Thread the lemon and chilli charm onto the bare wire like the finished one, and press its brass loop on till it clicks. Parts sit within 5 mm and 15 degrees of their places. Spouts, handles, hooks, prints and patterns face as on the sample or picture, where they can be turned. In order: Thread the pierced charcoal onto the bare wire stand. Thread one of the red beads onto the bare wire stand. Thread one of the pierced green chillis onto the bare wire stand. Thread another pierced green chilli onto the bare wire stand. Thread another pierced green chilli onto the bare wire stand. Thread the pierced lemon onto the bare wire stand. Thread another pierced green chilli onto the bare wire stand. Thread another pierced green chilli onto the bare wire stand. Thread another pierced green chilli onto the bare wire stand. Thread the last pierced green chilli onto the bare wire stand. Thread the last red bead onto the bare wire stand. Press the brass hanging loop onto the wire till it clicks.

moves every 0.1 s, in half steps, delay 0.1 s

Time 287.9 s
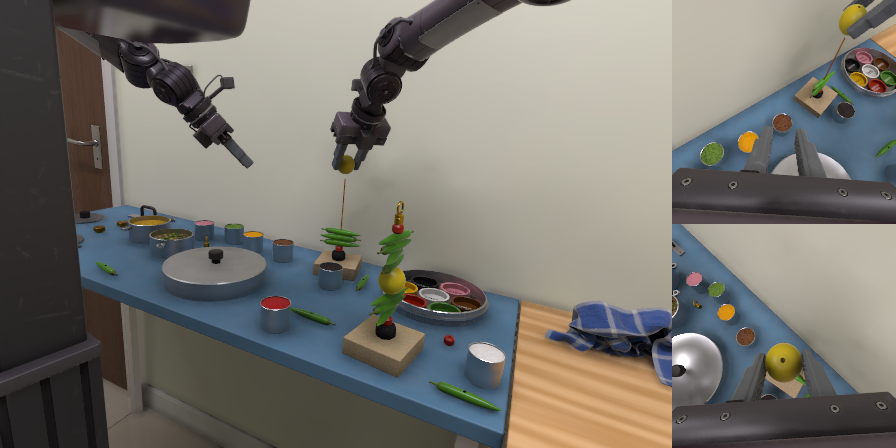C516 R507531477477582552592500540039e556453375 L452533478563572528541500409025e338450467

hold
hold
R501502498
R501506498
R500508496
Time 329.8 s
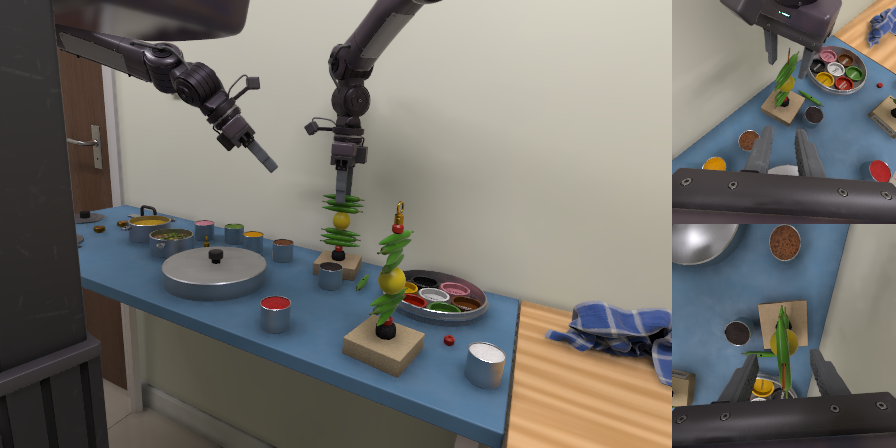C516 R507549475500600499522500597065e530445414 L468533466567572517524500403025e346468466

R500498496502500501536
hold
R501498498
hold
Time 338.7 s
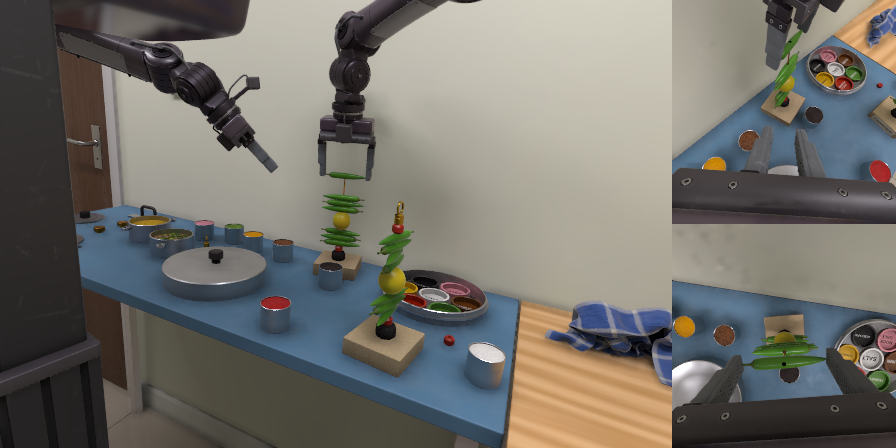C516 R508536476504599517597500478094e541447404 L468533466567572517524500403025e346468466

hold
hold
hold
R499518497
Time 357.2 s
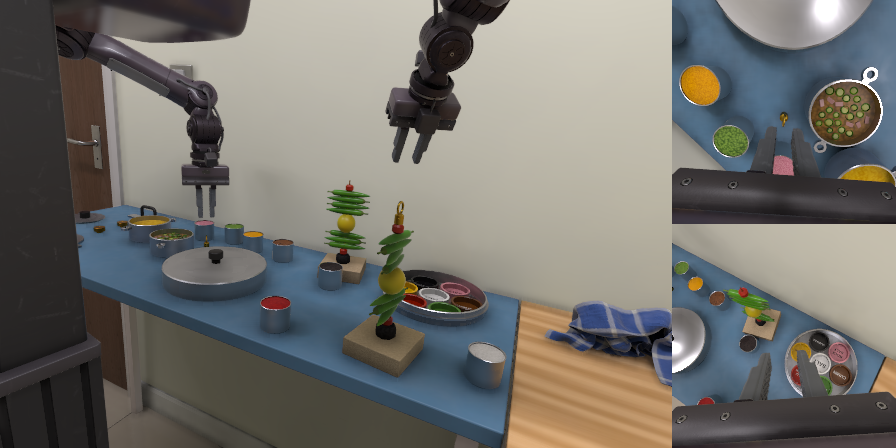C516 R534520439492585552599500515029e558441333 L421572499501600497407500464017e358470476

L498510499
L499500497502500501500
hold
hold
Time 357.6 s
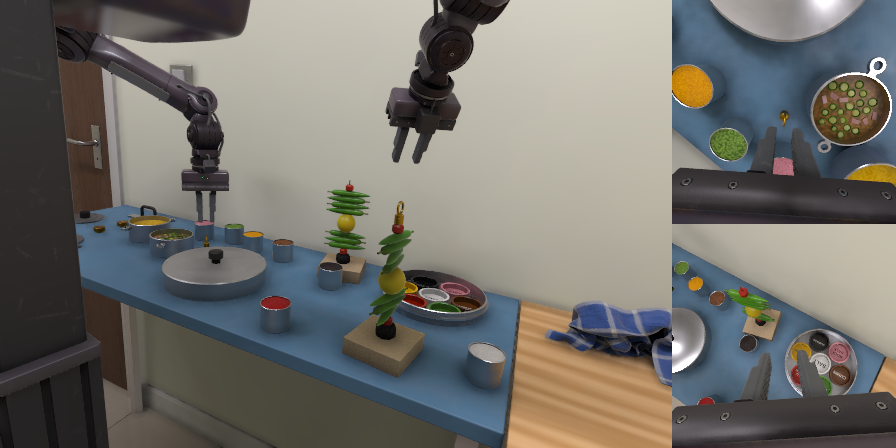C516 R534520439492585552599500515029e558441333 L421575500500600500405500469017e359472476

L499518497500496500500
L499538497500492500500
L499548497500492500500
L501548498501494498500
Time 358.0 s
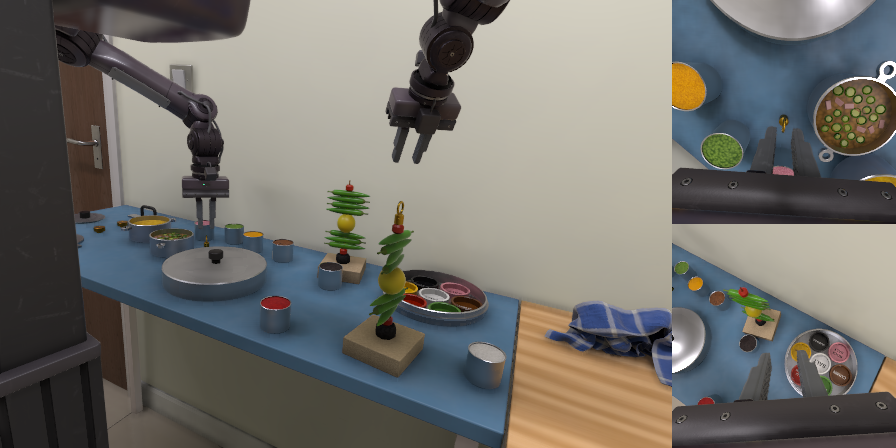C516 R534520439492585552599500515029e558441333 L421581500500600500406500465017e360474475

L499540497
L497526496
L499512497
hold
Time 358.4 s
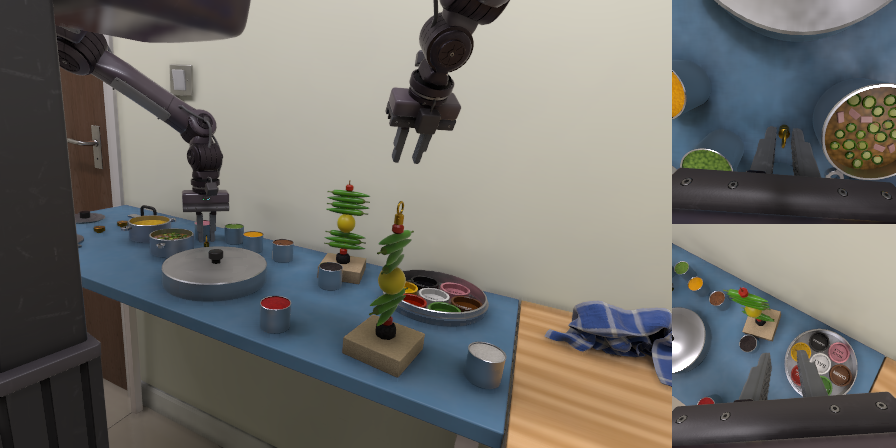C516 R534520439492585552599500515029e558441333 L421589499500600500407500463017e363478474

hold
hold
hold
L500498500
hold
L501498498
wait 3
L498498499500500500483
hold
hold
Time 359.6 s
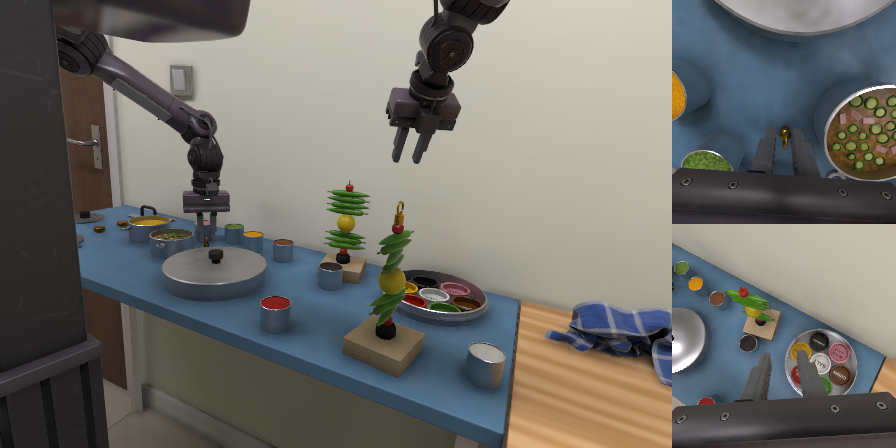C516 R534520439492585552599500515029e558441333 L421589500500600500407500463017e363478474

hold
hold
hold
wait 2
L501476498
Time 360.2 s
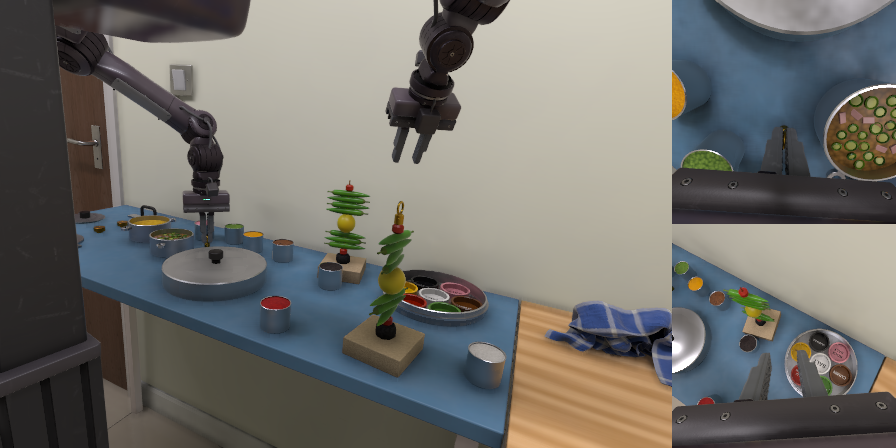C516 R534520439492585552599500515029e558441333 L421589500500600500407500463003e363478474

L505450496
L515426493e492472514
L529414489
L546416482
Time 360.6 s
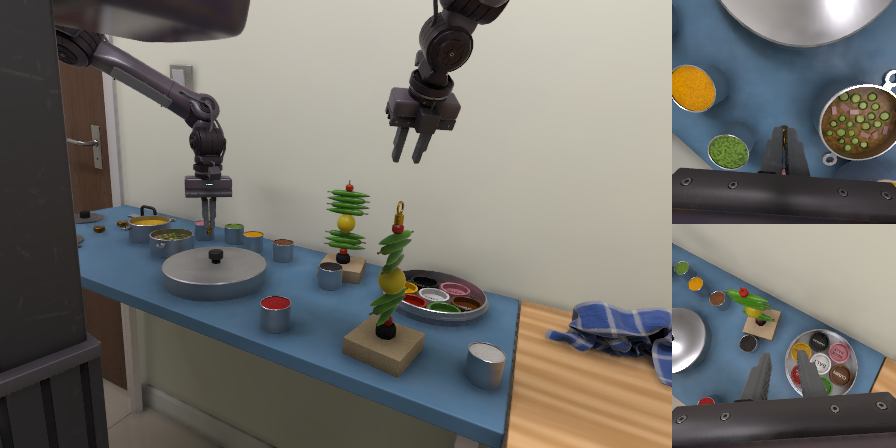C516 R534520439492585552599500515029e558441333 L424576499501600500407501463003e361474475

L561424476499498502500
L573432474499492502500e552504526
L582440472500484500500e563492535
L583444470500476500500e573482538
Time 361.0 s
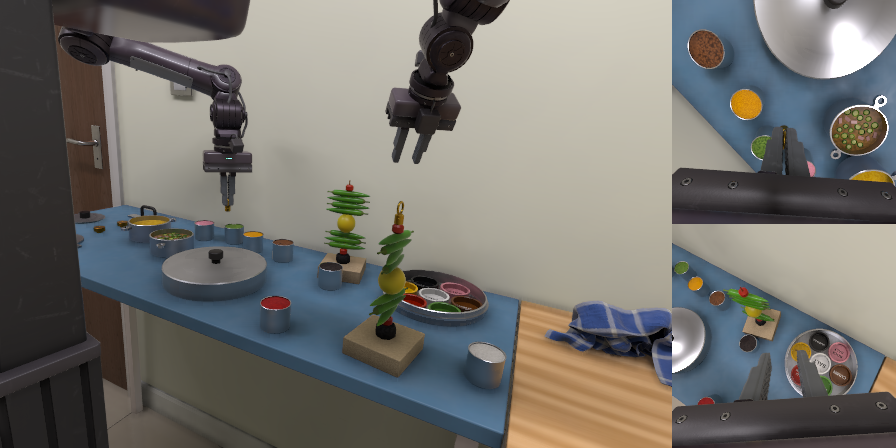C516 R534520439492585552599500515029e558441333 L438560494500600500409500459003e367472479

L583446470500470500500e580476537
L582446472500468500500e583468536
L580446471498466499500e586462531
L577446472498464499500e587458525
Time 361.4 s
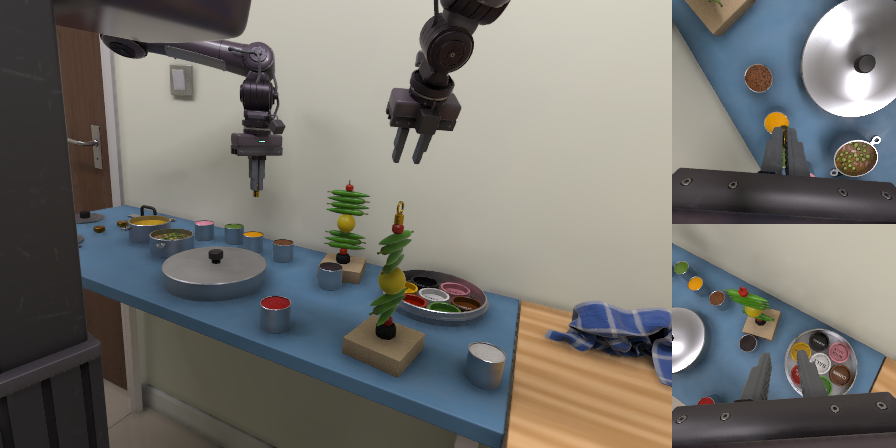C516 R534520439492585552599500515029e558441333 L457548488500600500420501440003e383467488

L577448472500464500500e588454518
L576448473500464500500e589450512
L576448473500464500500e588450505
L579452472500464500500e591450497
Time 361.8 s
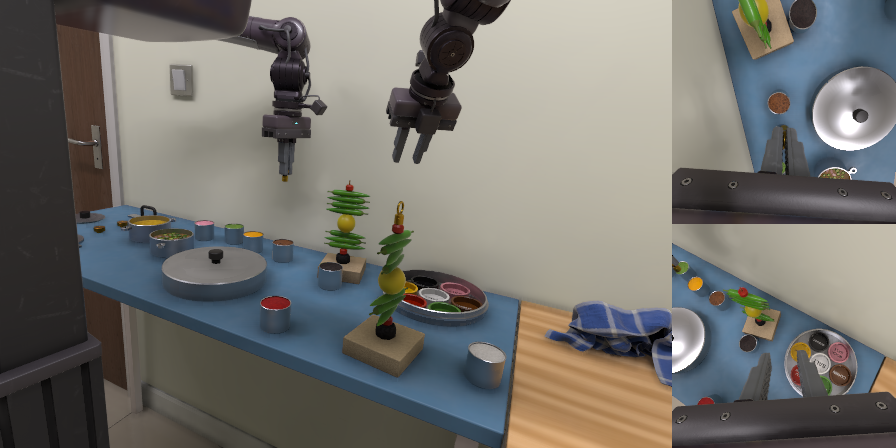C516 R534520439492585552599500515029e558440333 L475537482500600500440500420003e402456492

L583454470498464499500e593442489
L586462467498466499500e594442478
L586474467500470500500e598444467
L580486471500476500500e590458460
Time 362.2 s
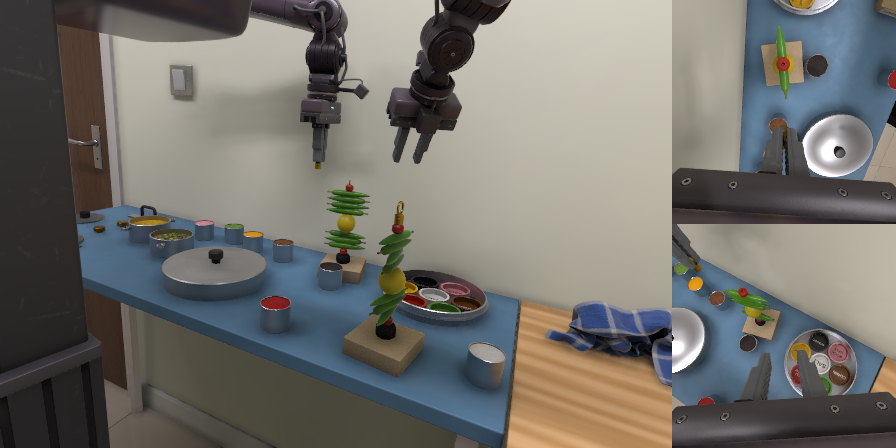C516 R534520439492585552599500515029e558440333 L492529477500600500460500408003e422444490

L570492477501480498500e575466459
L553498483501486498500e559476466
L534502489501492498500e541486470
L513502493e522490485
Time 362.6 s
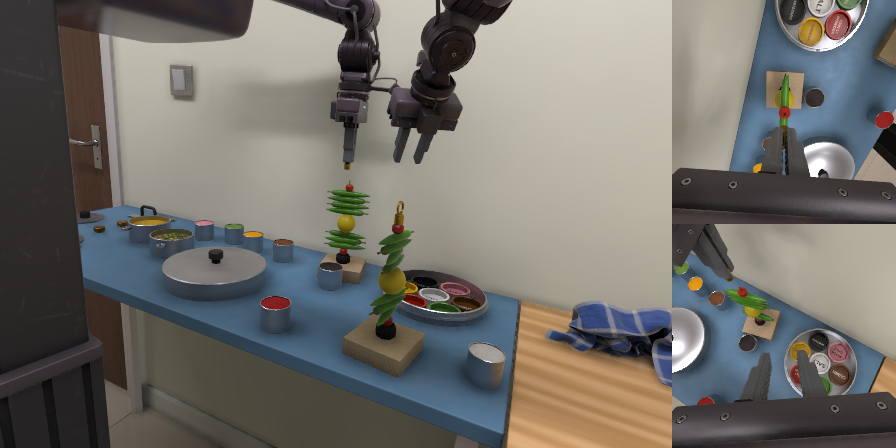C516 R534520438492585552599500515029e558441333 L509527471499600500476500403003e439436481

Le508500493
L496498498498500499500
hold
hold
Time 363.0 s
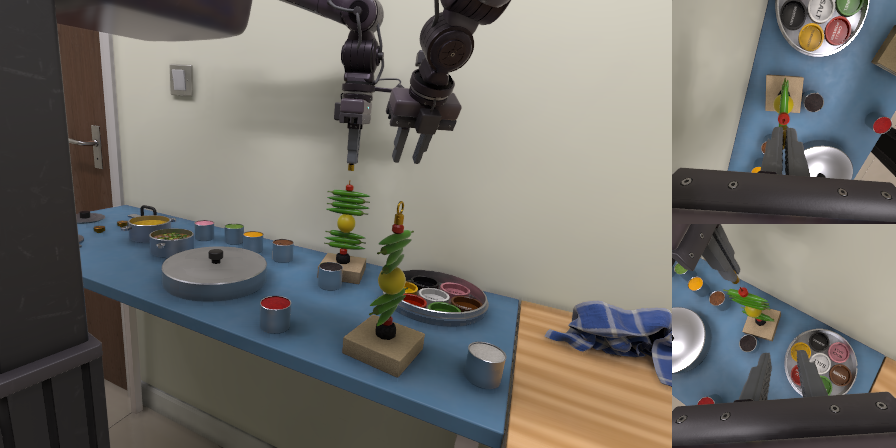C516 R534520439492585552599500515029e558440333 L511527471500600500477500403003e441435480

hold
hold
L494498499
hold
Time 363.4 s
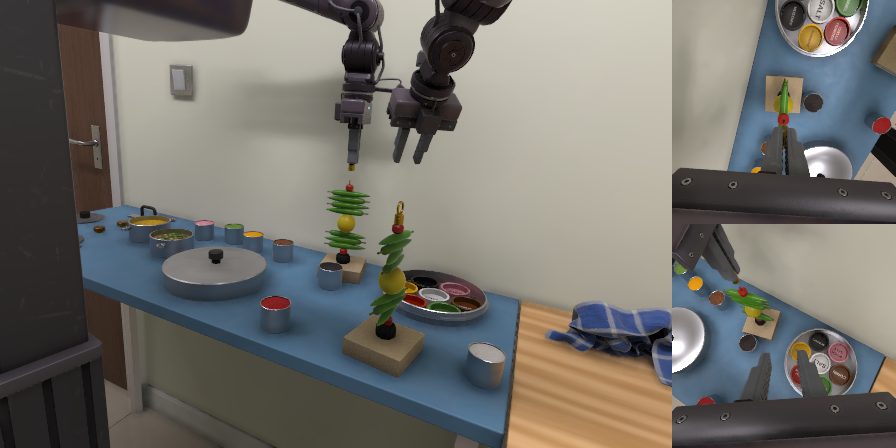C516 R534520439492585552599500515029e558440333 L511527471500600500477500403003e441435480

hold
hold
hold
L496500500
L496504500
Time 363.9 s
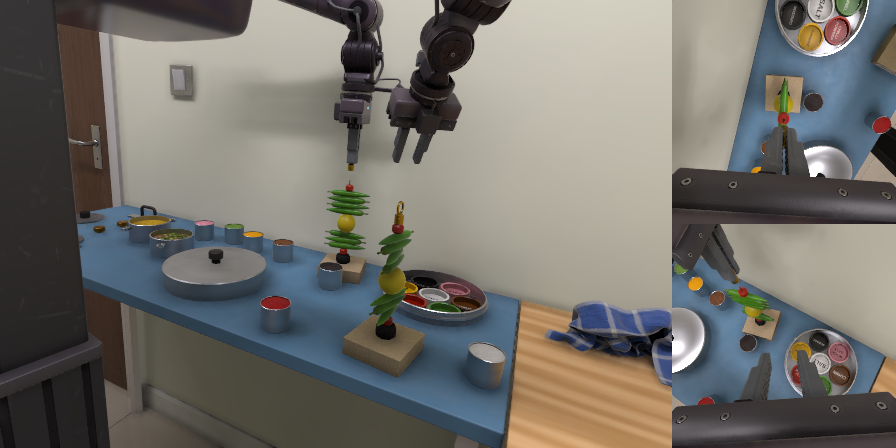C516 R534520439492585552599500515029e558440333 L510527471500600500477500403003e441435480

L496508500e507494495
L496508500e509490491
L496506498e508494493
L496508498e507498495
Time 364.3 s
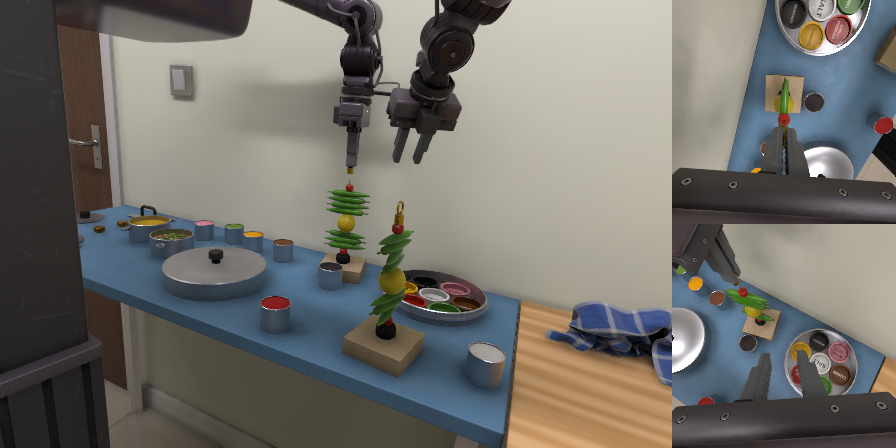C516 R534520439492585552599500515029e558441333 L510529471500600500477500403003e441434479

L496508500e507506495
L497508501
L497510501
L496510500
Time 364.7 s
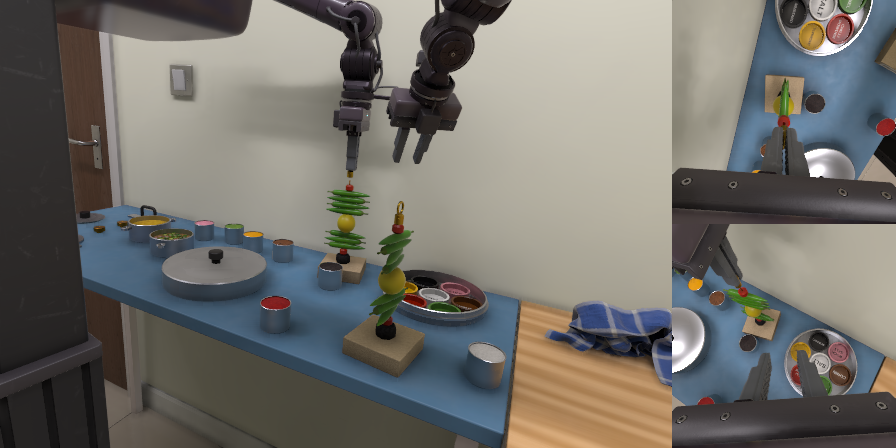C516 R534520439492585552599500515029e558440333 L510532471500600500477500403003e442434479

L496508500
L496508500
L496508500
hold
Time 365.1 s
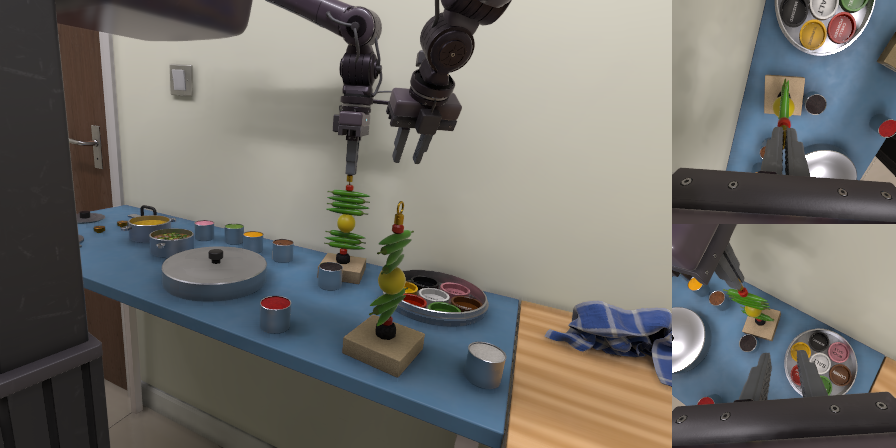C516 R534520439492585552599500515029e558440333 L510534471500600500477500403003e442436479

hold
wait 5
L496504500
L496512500
L496514500
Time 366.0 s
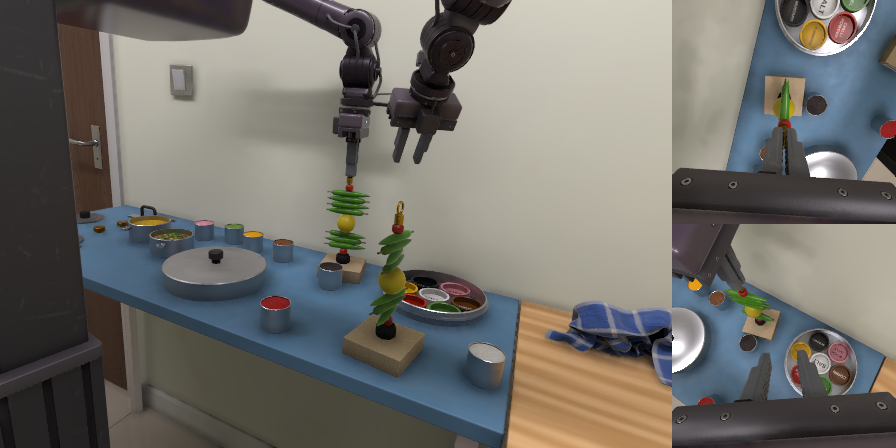C516 R534520439492585552599500515029e558440333 L510535471500600500477500403003e442436479

L494518499
hold
hold
R499500502 L494512499
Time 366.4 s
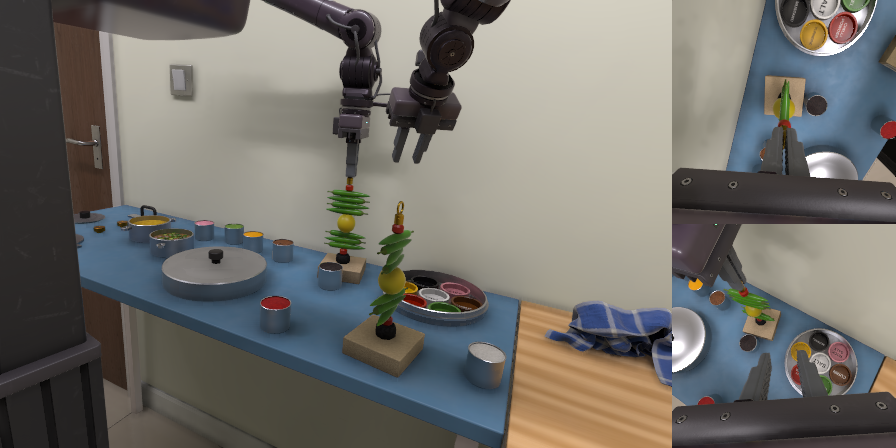C516 R534520438492585552599500515029e558440333 L510535471500600500477500403003e442437478

L494504499
L494500499
L494496499
L494494499
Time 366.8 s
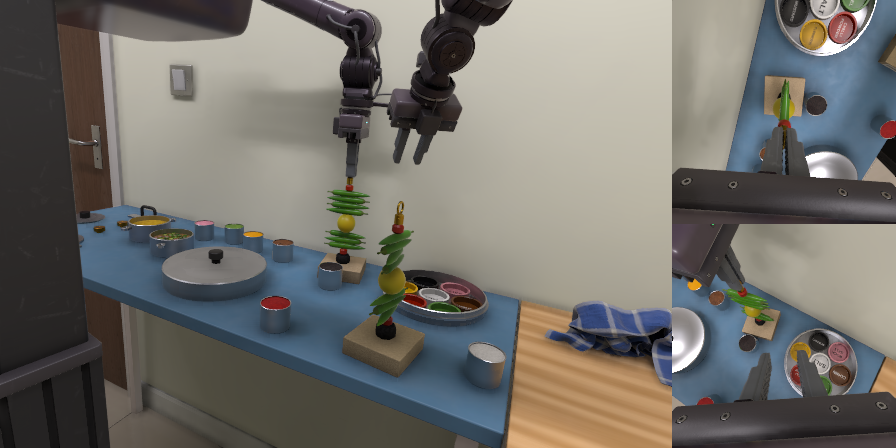C516 R534521439492585552599500515029e558440333 L510535471500600500477500403003e442437479

hold
hold
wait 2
R496496498 L496498498
hold
